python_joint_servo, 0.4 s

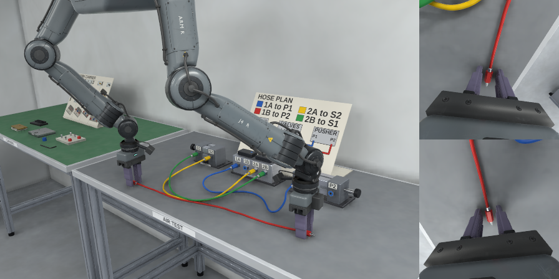R joints -9 7 23 65 -19 -59 65, 284 -423 13, 0 0 -100, 95 32 0, 31. L joints -40 14 -20 89 4 -47 130, 67 210 13, 0 0 -100, -95 -32 0, 31. Torso joints 771. Base. Camera -451 -1077 591, 53 79 -30, 82 -57 -5
right.servo_j([-0.153, 0.126, 0.407, 1.138, -0.336, -1.022, 1.140])
right.gripper.move(0.031)
left.servo_j([-0.697, 0.245, -0.356, 1.552, 0.068, -0.823, 2.276])
left.gripper.move(0.031)
torso.move(0.771)
base.move(0.000, 0.000, 0.000)

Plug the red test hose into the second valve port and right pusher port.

right.servo_j([-0.154, 0.126, 0.407, 1.139, -0.336, -1.023, 1.140])
right.gripper.move(0.000)
left.gripper.move(0.000)
